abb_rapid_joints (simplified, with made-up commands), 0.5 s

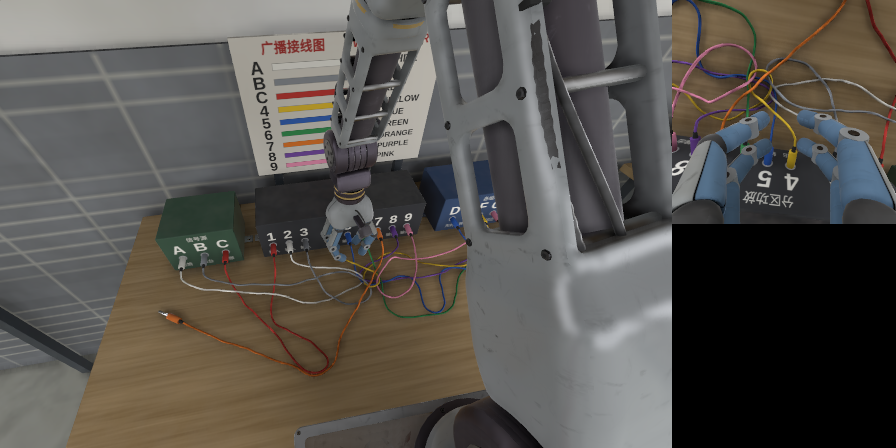R joints -9 34 122 0 27 -92, 678 73 92, -7 -1 -100, -20 98 0, 30, tips 18 -23 147, 18 23 147, -18 23 147, -18 -23 147. Torso joints 486. Base. Head -10 47. Camera 251 176 637, 67 -12 -73, -17 -99 0
MoveAbsJ [-9.5,34.4,122.3,-0.1,27.1,-92.3], v10, fine, tool0;
g_MoveTo 29.8;
Set_thumb [18.1,-23.2,146.9];
Set_index [18.4,22.6,146.7];
Set_middle [-18.4,23.1,147.1];
Set_ring [-18.4,-22.7,147.1];
Set_torso [485.7];
Set_base [0.0,0.0,0.0];
Set_head [-9.8,46.8];

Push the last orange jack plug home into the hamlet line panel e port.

MoveAbsJ [-25.5,35.2,120.1,0.2,28.2,-91.5], v300, fine, tool0;
g_MoveTo 31.6;
Set_thumb [18.1,-23.8,146.9];
Set_index [18.4,23.7,146.7];
Set_middle [-18.4,24.2,147.1];
Set_ring [-18.4,-23.8,147.1];
